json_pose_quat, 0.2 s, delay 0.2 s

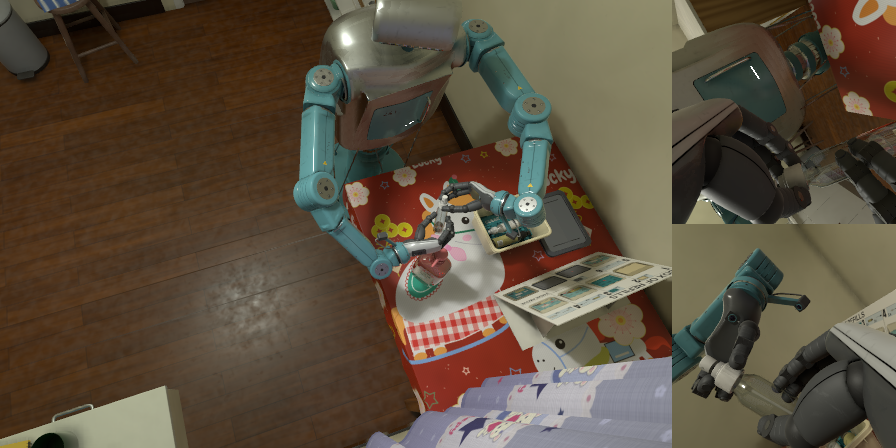R 525 -51 949, -62 78 2, 75 59 28, 24, tips 14 27 124, 20 66 125, 4 66 125. L 503 -39 999, -25 -87 -42, 88 -38 28, 16, tips 16 -30 124, 24 -62 125, 5 -59 125. Base. Camera 834 -537 2061, -34 17 -93, 39 92 3
{"right": {"position": [0.525, -0.051, 0.949], "rotation": [0.594, -0.212, -0.666, -0.398], "gripper": 0.024, "thumb": [0.014, 0.027, 0.124], "index": [0.020, 0.066, 0.125], "middle": [0.004, 0.066, 0.125]}, "left": {"position": [0.503, -0.039, 0.999], "rotation": [0.387, 0.743, 0.397, -0.375], "gripper": 0.016, "thumb": [0.016, -0.030, 0.124], "index": [0.024, -0.062, 0.125], "middle": [0.005, -0.059, 0.125]}, "base": [0.000, 0.000, 0.000]}

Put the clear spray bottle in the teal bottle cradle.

{"right": {"position": [0.524, -0.050, 0.949], "rotation": [0.605, -0.194, -0.678, -0.369], "gripper": 0.008, "thumb": [0.016, 0.054, 0.114], "index": [0.020, 0.048, 0.119], "middle": [0.005, 0.058, 0.123]}, "left": {"position": [0.503, -0.038, 0.998], "rotation": [0.367, 0.760, 0.377, -0.381], "gripper": 0.001, "thumb": [0.020, -0.055, 0.115], "index": [0.020, -0.040, 0.116], "middle": [0.005, -0.051, 0.122]}}
